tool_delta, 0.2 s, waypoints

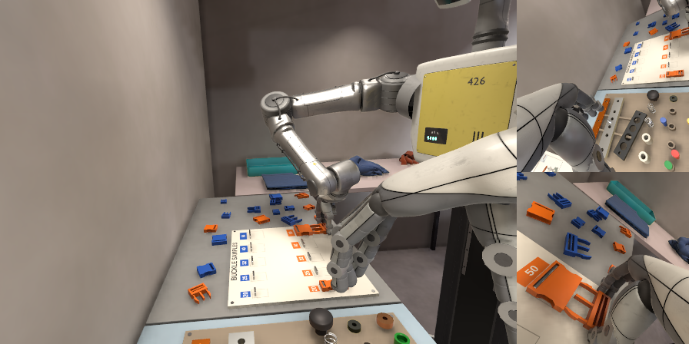R 211 400 840, 1 100 -1, -5 1 100, 51, tips 13 17 134, 26 84 135, 8 85 135, -12 46 60. L 134 158 194, 0 100 0, 74 0 -67, 104, tips 9 10 133, 25 -112 135, 6 -113 135, -11 -113 131. Base. Camera 1224, -1 23 97, 100 4 0

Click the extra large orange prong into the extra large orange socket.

R517500500499500500485t505546484i498474494m498476493r500500500 L500499500 B500500500
